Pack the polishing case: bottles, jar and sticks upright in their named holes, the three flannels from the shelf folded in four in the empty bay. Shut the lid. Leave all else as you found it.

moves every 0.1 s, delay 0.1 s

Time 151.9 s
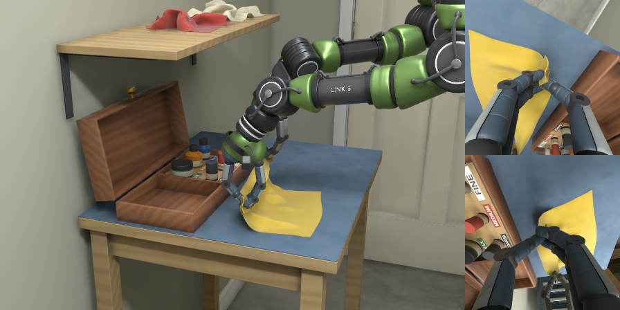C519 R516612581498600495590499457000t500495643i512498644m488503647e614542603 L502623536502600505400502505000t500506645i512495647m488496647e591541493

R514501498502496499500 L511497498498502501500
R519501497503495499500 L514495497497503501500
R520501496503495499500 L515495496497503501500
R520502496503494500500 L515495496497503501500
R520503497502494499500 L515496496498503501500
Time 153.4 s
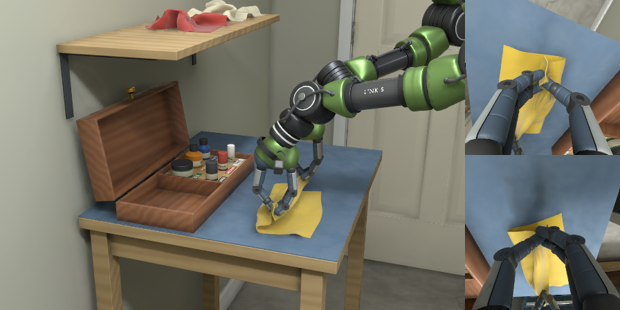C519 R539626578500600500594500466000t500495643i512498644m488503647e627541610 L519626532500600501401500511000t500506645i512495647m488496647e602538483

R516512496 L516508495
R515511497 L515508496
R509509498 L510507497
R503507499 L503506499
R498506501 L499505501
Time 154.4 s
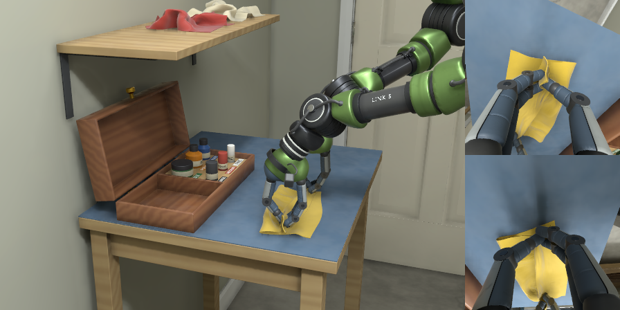C519 R542632577500600499594500466000t500495643i512498644m488503647e627541610 L523632531500600501401500511000t500506645i512495647m488496647e602538482

R501501500501500501500
R501500500
hold
L500500500
hold
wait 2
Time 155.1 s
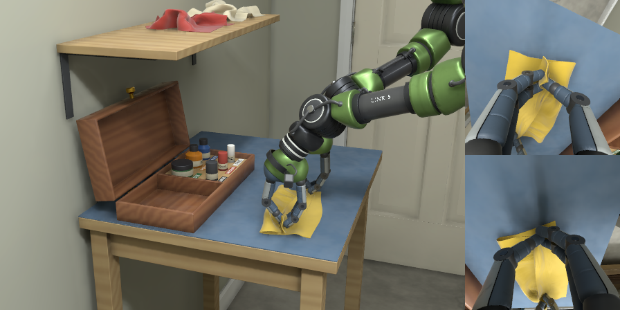C519 R542633577499600500594501466000t500495643i512498644m488503647e626541611 L522632531500600501401500511000t500506645i512495647m488496647e602538483

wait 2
Rt500520488i500489493m500480489 L502501499t500477485i500520489m500519489
Rt500505496i500503499m500496496 L504502499t500496495i500501496m500500496
Rt500485501i500516502m500514499 L505502499t500522501i500482500m500478500
Rt500479502i500522502m500520500 L505501499t500529501i500467500m500472500
Rt500474503m500525500 L505500499t500533502i500468501m500472501
Rt500485502i500517502m500516501 L505499498t500518500i500481500m500481500
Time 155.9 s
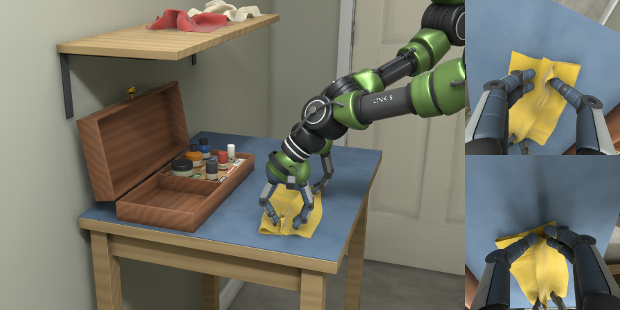C519 R542633577499600500594501466025t500476645i512517646m488521646e627541611 L524632530500600501401500511045t500532646i512469647m488471647e603538482

Rt500494500i500511501m500508500 L505499498m500490500
L504500499t500501500m500496500
Rt500501500 L503500499
hold
hold
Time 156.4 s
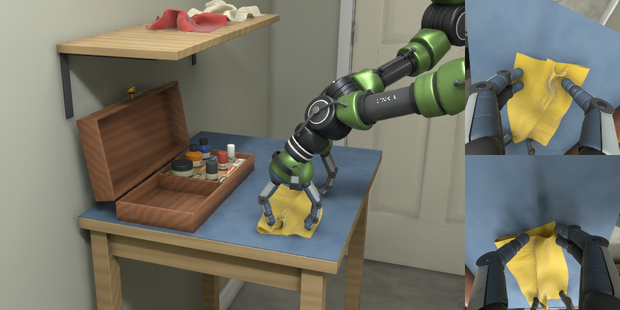C519 R542633577499600500594501466040t500471646i512528647m488528646e627541611 L525632530500600501401500511060t500539646i512462647m488462647e604537481

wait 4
R501495501500501500500 L500500500499501500500t500492500i500508500m500508500
R501489501500503500500 L498499500t500488500i500512500m500512500
R501483502500506500500 L497499500500502500500t500488500i500512500m500512500
R501478503500508500500 L496499500500503500500t500499500i500501500m500501500
R502476504500511500500 L496499500500504500500t500491498i500507499m500507499
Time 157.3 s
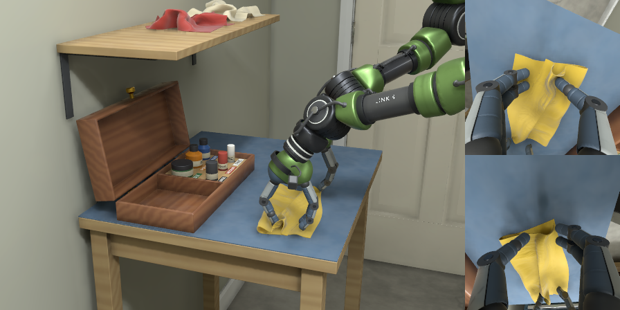C519 R542628578499600500592501461040t500471646i512528647m488528646e628541611 L524632530500600500401500513038t500528646i512473647m488473647e603537481

R501476504500513500500 L496499500500504500500t500496500i500504500m500504500
R501480504500516500500 L496499500500504499500t500493498i500506498m500506498
R500483505500518500500 L495499500500504499500t500484494i500514496m500514496
R500486505500519500500 L495499499500504500500t500497499i500503499m500503499
R500487505500519500500 L495499499500504500500t500493498i500506499m500506499
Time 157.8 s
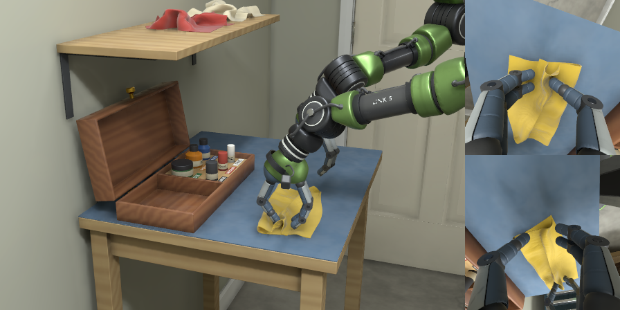C519 R542619580499600500580501440040t500471646i512528647m488528646e628541612 L522632530501600500402501519014t500514642i512483644m488484644e603538483

R500488505500519499500 L495499500500504500500t500509504i500495503m500494503
R500488505500519499500 L495499500500504500500i500495502m500495502
R500489505500517500500 L496499500500503500500
R500490504500516500500 L496499500500503500500
R500492504501513500500 L497499500
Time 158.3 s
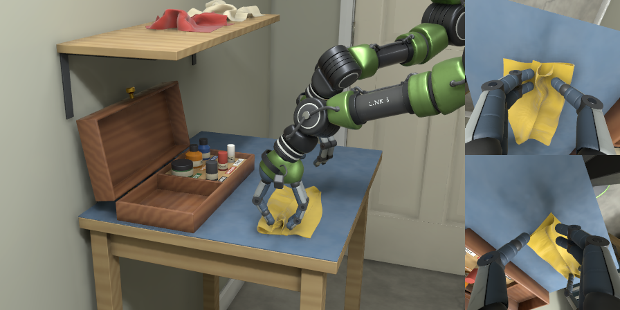C519 R542614582500600500561500421040t500471646i512528647m488528646e626541610 L520632529501600500403501524027t500523646i512478646m488479646e603538485

R500493503501510500500 L498499500500502500500
R501496502500506500500
R501498500500503500500
R501499500
hold
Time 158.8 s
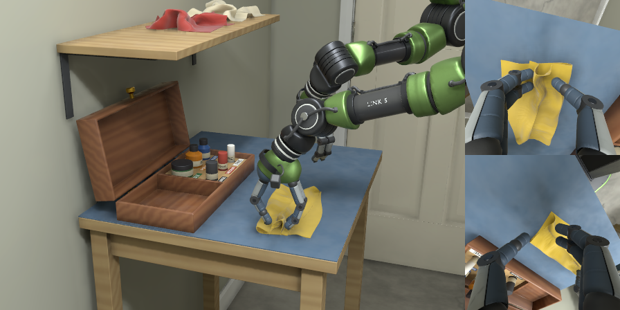C519 R542613583500600500553500415040t500471646i512528647m488528646e625541610 L519632529501600500403501526028t500523646i512478647m488478646e603538486

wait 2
L501501500
L501502500
L500503500
hold
L501502500
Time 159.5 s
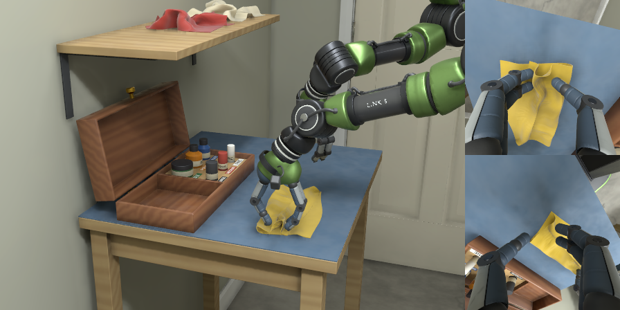C519 R542613583500600500553500415040t500471646i512528647m488528646e625541610 L519633529501600500403501526028t500523646i512478647m488478646e602538486

L501503500
L501503500
L501503500
hold
L501499500
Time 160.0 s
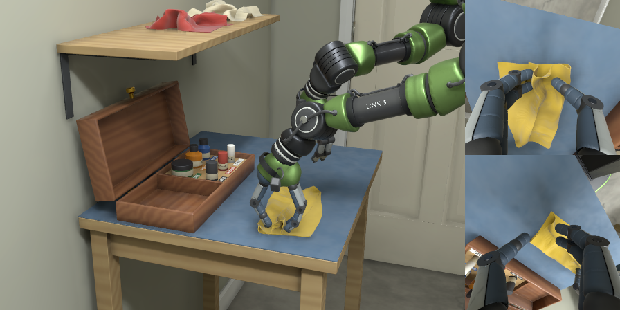C519 R542613583500600500553500415040t500471646i512528647m488528646e625541610 L519633529501600500403501526028t500523646i512478646m488478646e602538486

hold
hold
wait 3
Li500486500m500486500
Li500480503m500480503
Li500480502m500480502
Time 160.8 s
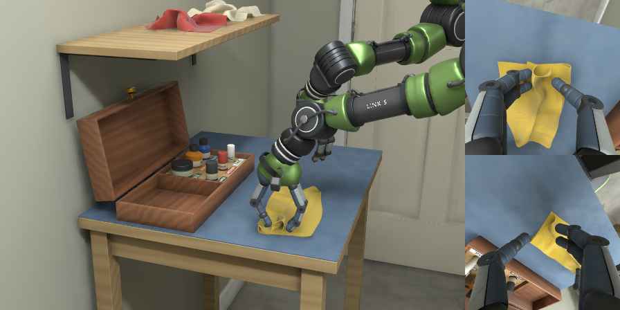C519 R542613583500600500553500415040t500471646i512528647m488528646e625541610 L519633529501600500403501526038t500523646i512468647m488468647e602538486

Li500480500m500479500
L501501499i500479499m500479499
Li500481498m500481498
Li500486499m500486499
L501500500500500500500i500491499m500491499
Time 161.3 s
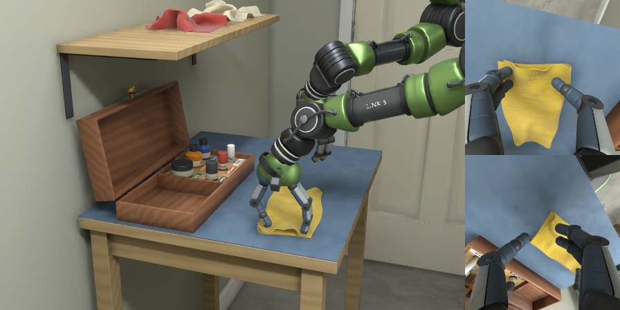C519 R542613583500600500553500415040t500471646i512528647m488528646e625541610 L519633529502600500403502526066t500523646i512441647m488440647e602538486

hold
hold
hold
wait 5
Rt500495500i500505500m500505500 L500488499t500508500i500507500m500507500
L499476497500499500500i500511500m500511500
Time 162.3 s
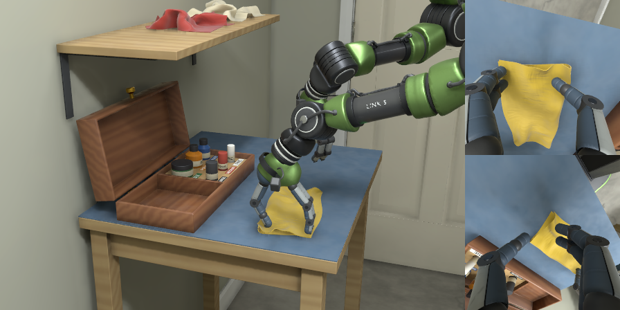C519 R542613583500600500553500415042t500470646i512529647m488529646e625541610 L519633529502600500403502526070t500525646i512438647m488437647e602538486

L495464490500495500500i500511500m500511500
L490457483500490500500i500511500m500511500
L486454476500486500500i500511500m500511500
L484455471499484501500i500511500m500511500
R499500497500504500500 L483456470499483501500i500512500m500511500
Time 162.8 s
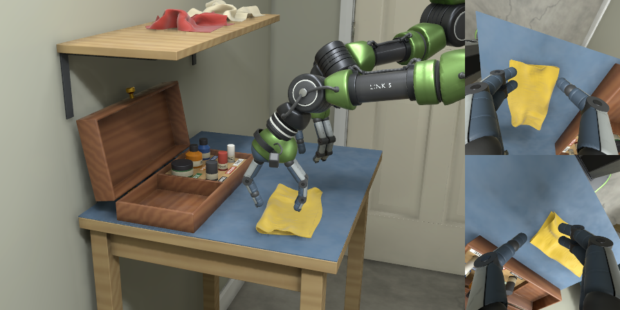C519 R542613583500600500553500415050t500466645i512533647m488533646e625541610 L515615522501600500401501512059t500531646i512455647m488455647e608537487

R498500493500508500500 L482456469499483501500i500512500m500512500
R496501488500513500500 L482455470500483501500i500507500m500507500
R496502485500516500500 L481455471500484501500t500489497i500507499m500507499
R495501483500517500500 L480454474500486501500t500501500i500503500m500503500
R495501482500518500500 L478453476500488501500t500496499i500505499m500506499
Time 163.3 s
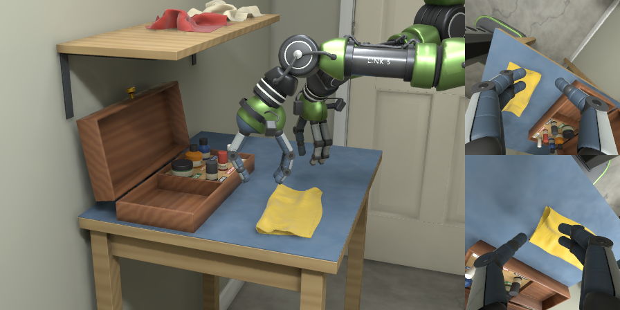C519 R540613578499600500537500407050t500466645i512533647m488533646e619542606 L507596509500600501401500487042t500526644i512468646m488467646e609537493

R495501482500518500500 L477452479500489501500t500505501i500502500m500502500
R494502481500519500500 L477452480500489501500
R493505478500519500500 L478452480500489501500t500504501
R492508473500519500500 L478452480500489501500
R491510468500518500500 L478452480500489502500
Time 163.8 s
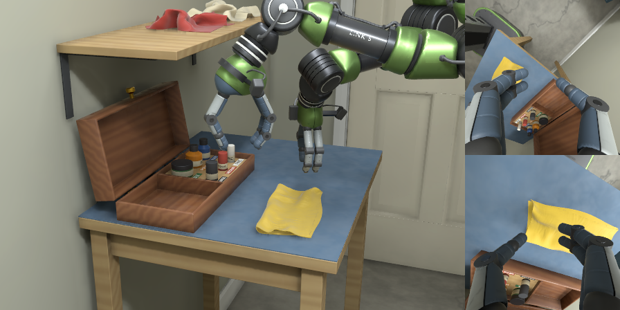C519 R537615569499600501510501400050t500466645i512533647m488533646e609542599 L497575500498600501404499471045t500531646i512470646m488469646e598540497

R490512465500518499500 L478453480500490502500
R490512465500517499500 L479455481500490501500
R491511468500516500500 L481459483501491501500
R493509473499513500500 L485465487501493501500
R495507480499510500500 L489473490500494501500
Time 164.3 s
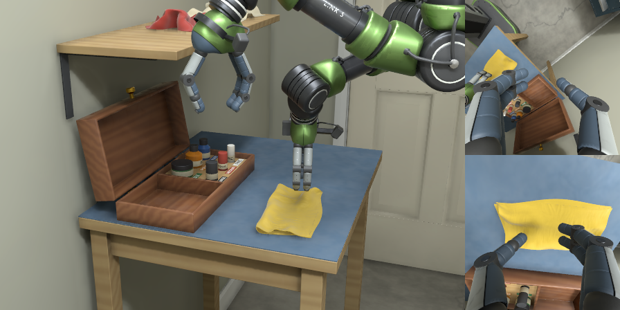C519 R533620554500600501485501401050t500466645i512533647m488533646e595538588 L487557492496600502410497458045t500531646i512470646m488469646e582542499

R498504488499506500500 L494483494
hold
hold
hold
hold
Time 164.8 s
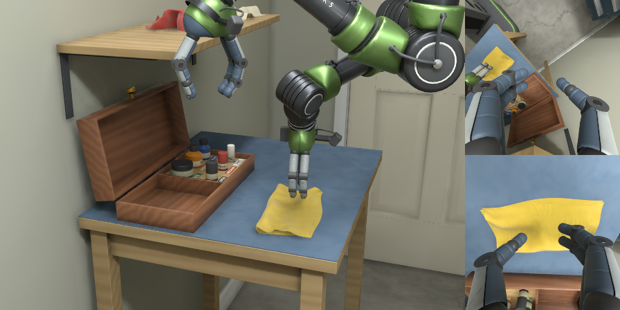C519 R532621551500600500480500402050t500466645i512533647m488533646e592537585 L486553490495600502411497455045t500531646i512470646m488469646e578542499

hold
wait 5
R500504501
R498510501500501500500
R497516501
R497519501499501501500
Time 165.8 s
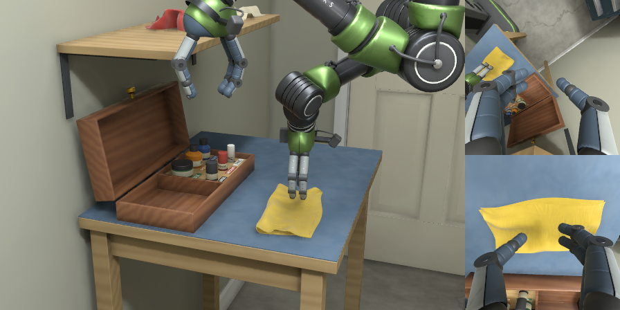C519 R532624551500600500479500402050t500466645i512533647m488533646e590536584 L485553490495600502411497455045t500531646i512470646m488469646e578542499

R496520500498501501500
R497519501
R497515501499501501500
R498511501
R500507501500501500500
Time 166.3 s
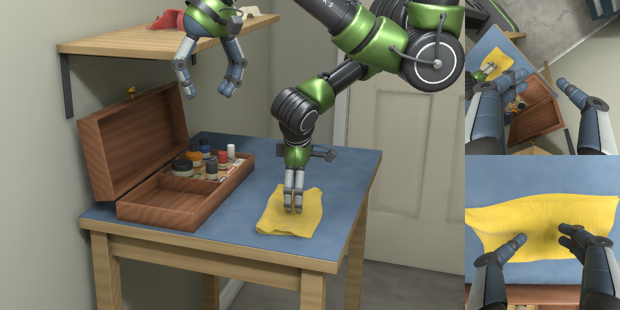C519 R530632551499600499478498402050t500466645i512533647m488533646e586535581 L485553490495600502411497455045t500531646i512470646m488469646e578542499

hold
hold
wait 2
R501500500
R501501500
R501502500
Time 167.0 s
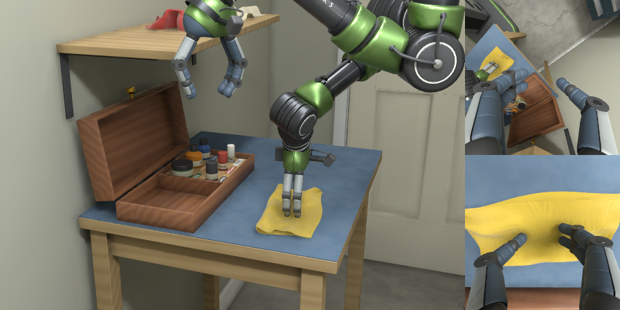C519 R530633551499600499477499403050t500466645i512533647m488533646e585534580 L485553490495600502411497455045t500531646i512470646m488469646e578542499

hold
R501501501
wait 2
Rt500508500i500492500m500492500
Rt500512500i500488500m500489500
Rt500512500i500488500m500488500
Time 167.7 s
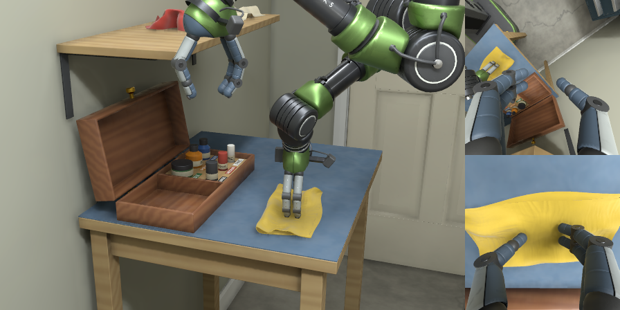C519 R529634551499600499477499403044t500469646i512530647m488530646e585534580 L485553490495600502411497455045t500531646i512470646m488469646e578542499

Rt500506498i500495499m500496499
Rt500517494i500487496m500487497
Rt500526489i500480493m500481494
Rm500482494
Rt500511496i500489497m500489497
